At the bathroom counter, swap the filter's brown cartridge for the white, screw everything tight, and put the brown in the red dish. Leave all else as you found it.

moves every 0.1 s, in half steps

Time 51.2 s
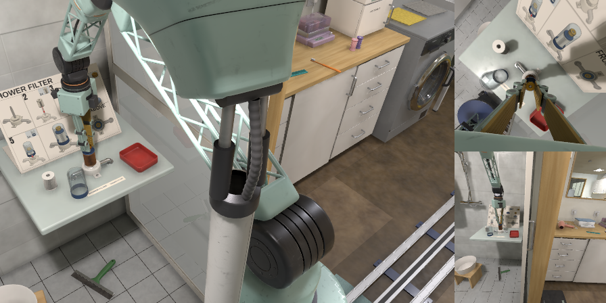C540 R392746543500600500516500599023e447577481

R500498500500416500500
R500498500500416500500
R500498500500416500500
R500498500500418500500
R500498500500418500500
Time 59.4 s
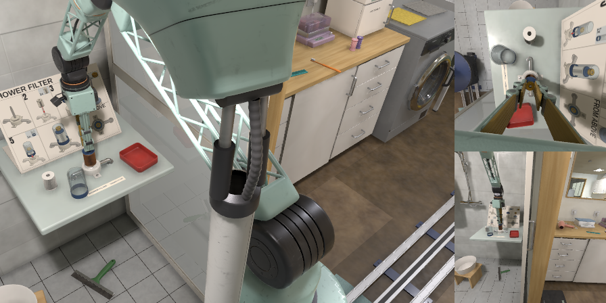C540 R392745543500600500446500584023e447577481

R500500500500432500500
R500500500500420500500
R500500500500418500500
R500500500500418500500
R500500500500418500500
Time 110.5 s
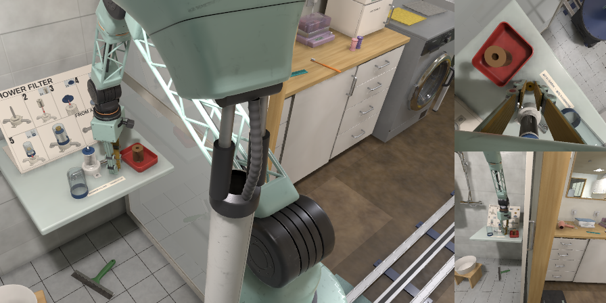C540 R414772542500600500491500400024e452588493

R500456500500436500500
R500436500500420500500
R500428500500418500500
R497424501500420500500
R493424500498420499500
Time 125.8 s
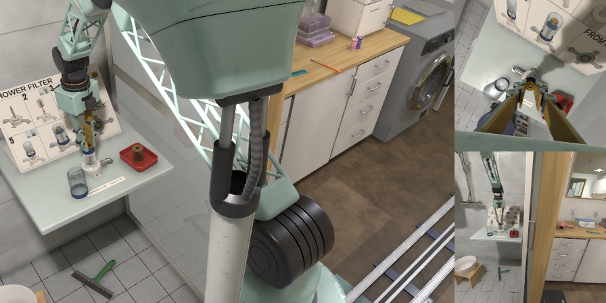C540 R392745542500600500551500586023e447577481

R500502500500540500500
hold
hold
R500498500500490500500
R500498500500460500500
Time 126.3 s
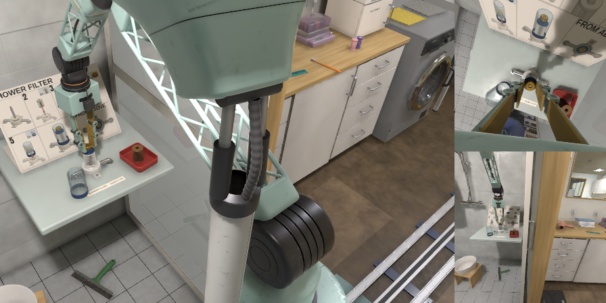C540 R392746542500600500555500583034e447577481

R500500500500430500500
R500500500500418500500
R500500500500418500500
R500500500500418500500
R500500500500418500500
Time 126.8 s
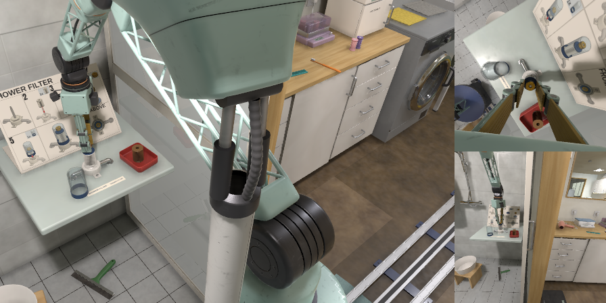C540 R392746542500600500484500599034e447577481

R500500500500418500500
R500500500500418500500
R500500500500418500500
R500502500500418500500
R500500500500418500500
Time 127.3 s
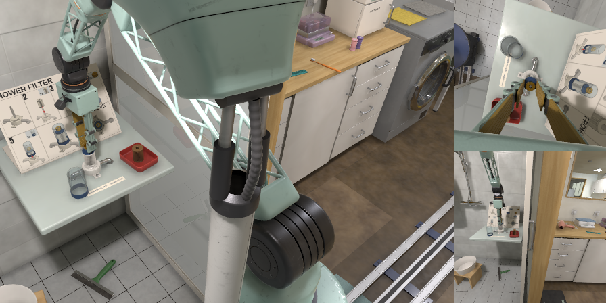C540 R392746542500600500420500560034e447577481

R500500500500418500500
R500500500500418500500
R500500500500420500500
R499500502500420500500
R500500500500418500500
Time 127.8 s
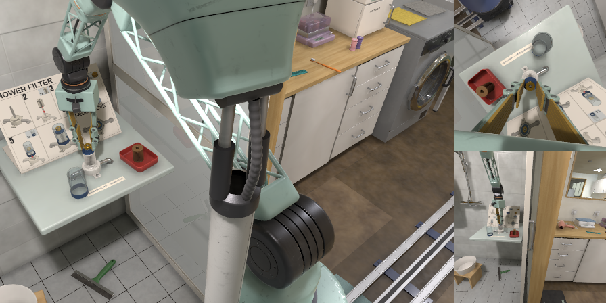C540 R392746543500600500401500488034e447577481

R500500500500418500500
R500500500500418500500
R500500500500418500500
R500500500500418500500
R500500500500418500500
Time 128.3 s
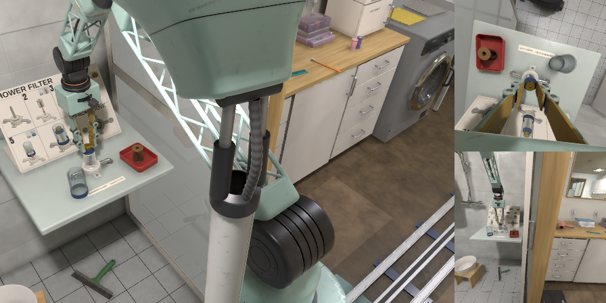C540 R392746542500600500432500427034e447577481

R500500500500418500500
R500500500500418500500
R500500500501418498500
R500500500501420498500
R500500500500420500500
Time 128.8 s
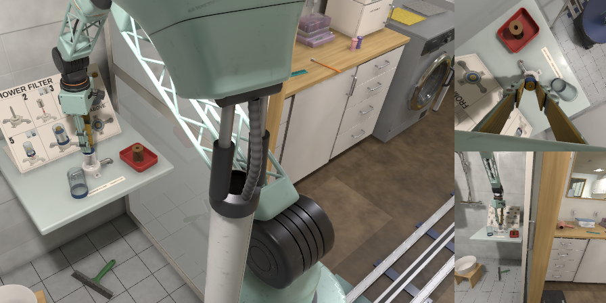C540 R392746542500600500509500400034e447577481

R500500500500418500500
R500500500500418500500
R500500500500418500500
R500500500500420500500
R500500500500434500500
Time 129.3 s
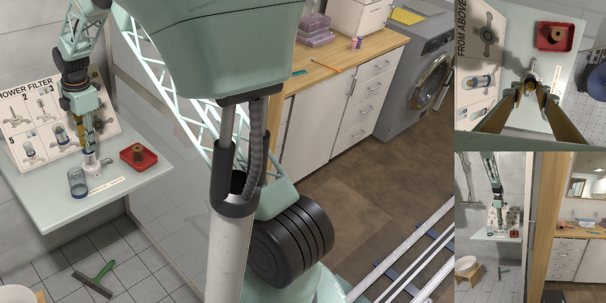C540 R392746543500600500574500433034e447577481

R500500500500466500500
hold
R500500500500500500500
R500500500500500500466
hold
hold
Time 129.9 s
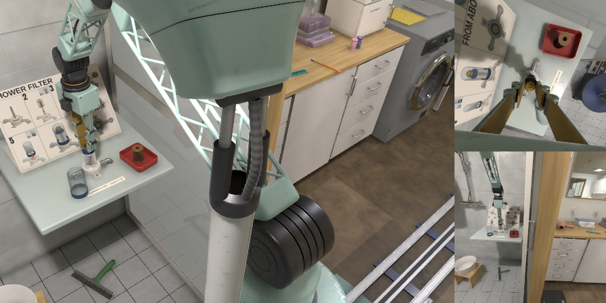C540 R392746543500600500580500440027e447577481

hold
hold
hold
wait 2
R500500500500534500500
R500500500500568500500
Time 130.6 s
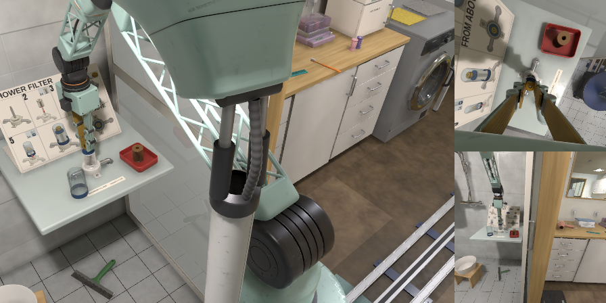C540 R392746543500600500579500438023e447577481

R500500500500582500500
R500500500500582500500
R500500500500582500500
R500500500500582500500
R500500500500582500500
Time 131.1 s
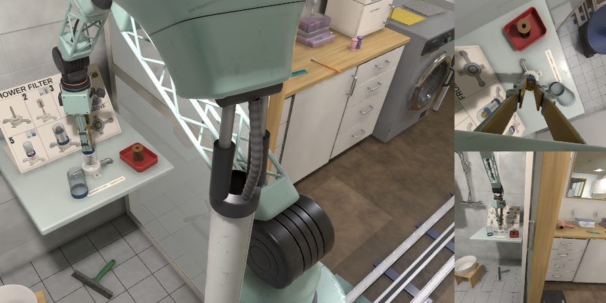C540 R392746543500600500507500400023e447577481

R500500500500582500500
R500500500500582500500
R500500500500582500500
R500500500500582500500
R500500500500582500500
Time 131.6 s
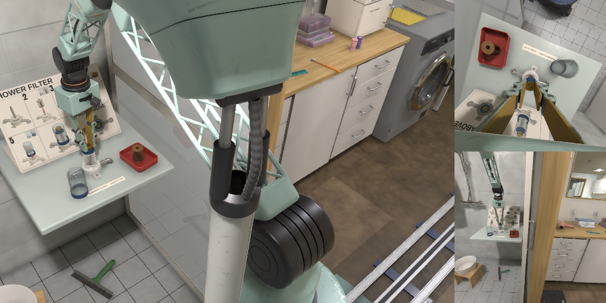C540 R392746542500600500436500423023e447577481

R500500500500582500500
R500500500500582500500
R500500500500582500500
R500500500500582500500
R500500500500582500500
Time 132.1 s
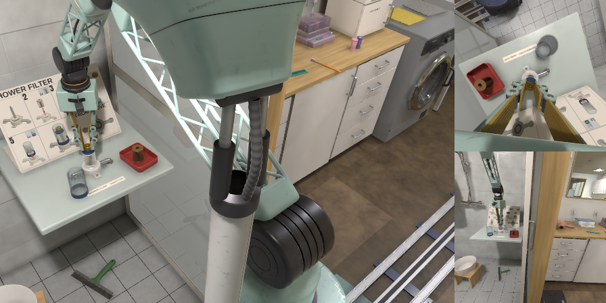C540 R392746542500600500402500482023e447577481

R500500500500580500500
R500500500500582500500
R500500500500582500500
R500500500500582500500
R500500500500582500500
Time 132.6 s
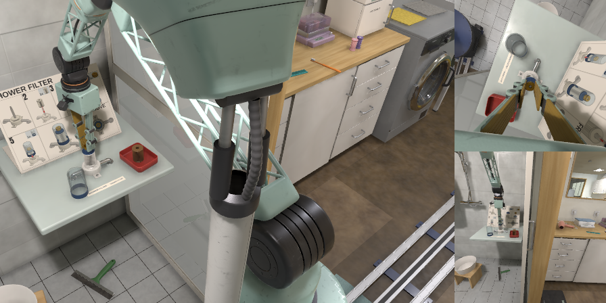C540 R392746542500600500421500561023e447577481

R500500500500582500500
R500500500500582500500
R500500500500582500500
R500500500500582500500
R500500500500580500500
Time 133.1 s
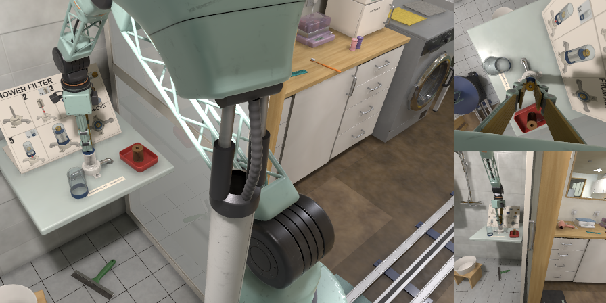C540 R392746543500600500485500599023e447577481

R500500500500580500500
R500500500500582500500
R500500500500582500500
R500500500500572500511
R500500500500542500500
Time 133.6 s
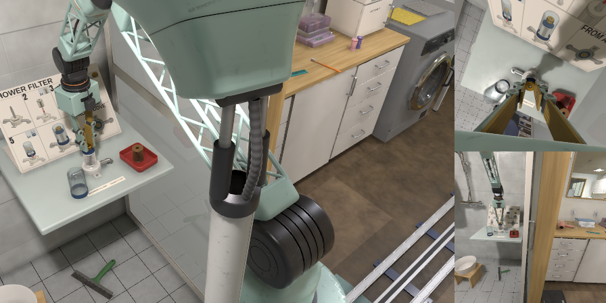C540 R392746543500600500551500586023e447577481

hold
hold
R500500500500488500500
R500500500500458500500
R500500500500430500500
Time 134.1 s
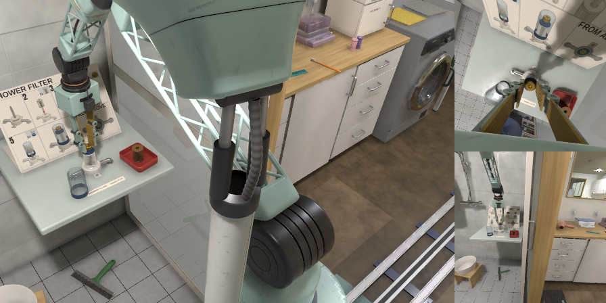C540 R392746543500600500550500587034e447577481

R500500500500418500500
R500500500500418500500
R500500500500418500500
R500500500500418500500
R500500500500416500500
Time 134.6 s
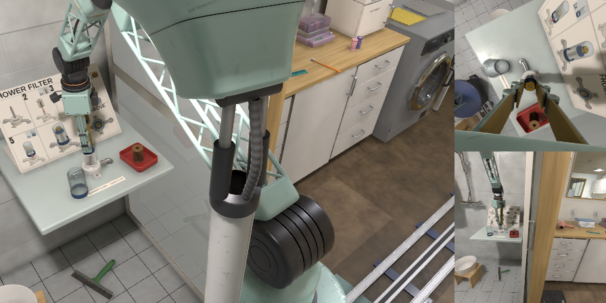C540 R392746543500600500476500597034e447577481

R500500500500416500500
R500500500500418500500
R500500500500420500500
R500500500500418500500
R500500500500418500500
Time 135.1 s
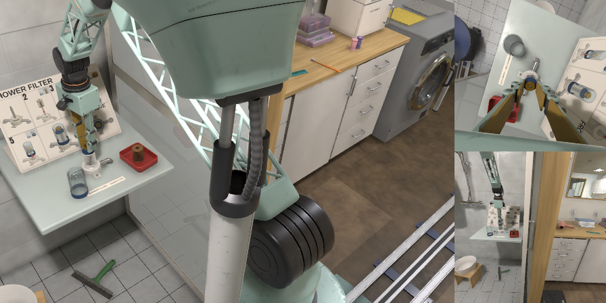C540 R392746542500600500415500552034e447577481

R500500500500418500500
R500500500500418500500
R500500500500418500500
R500500500500418500500
R500500500500418500500
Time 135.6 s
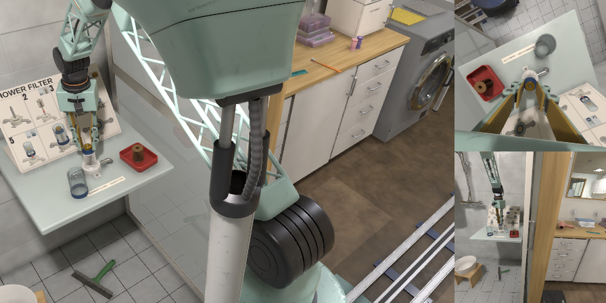C540 R392746542500600500402500478034e447577481

R500500500500418500500
R500500500500418500500
R502500501500418500500
R502500501500418500500
R500500500500418500500
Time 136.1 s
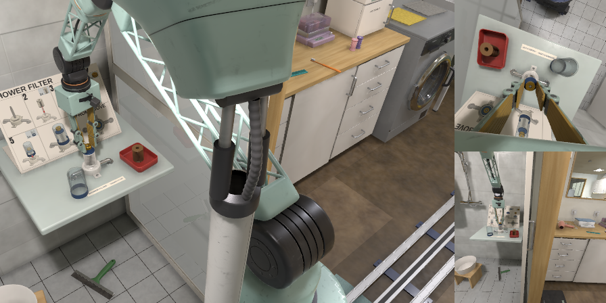C540 R392746543500600500445499416034e447577481

R500500500500418500500
R500500500500418500500
R500500500500418500500
R500500500502418501500
R500500500502418501500
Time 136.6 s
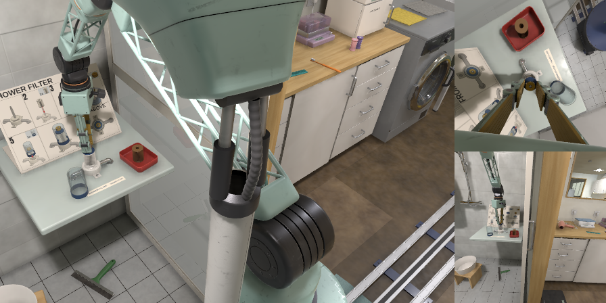C540 R392746543500600500519500402034e447577481

R500500500500418500500
R500500500500418500500
R500502500500418500500
R500500500500418500500
R500500500500418500500
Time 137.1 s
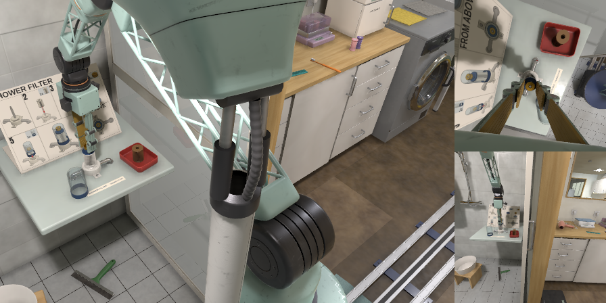C540 R392746543500600500582500442034e447577481

R500500500500418500500
R500498500500418500500
R500500500500418500500
R500500500500436500500
R500500500500468500500
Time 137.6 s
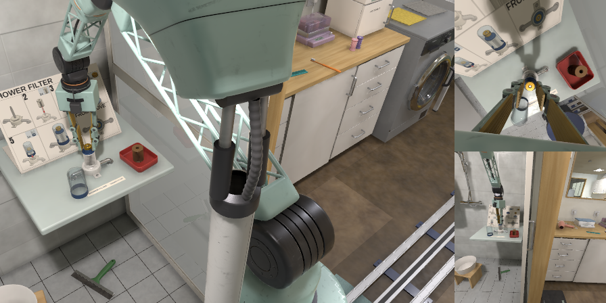C540 R392746542500600500600500507034e447577481

hold
hold
R500500500502502501466
hold
hold
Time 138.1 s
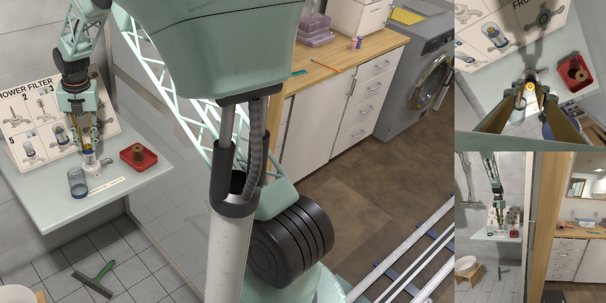C540 R392746543500600500599500514025e447577481

hold
hold
hold
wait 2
R500500500500534500500
R500500500500568500500
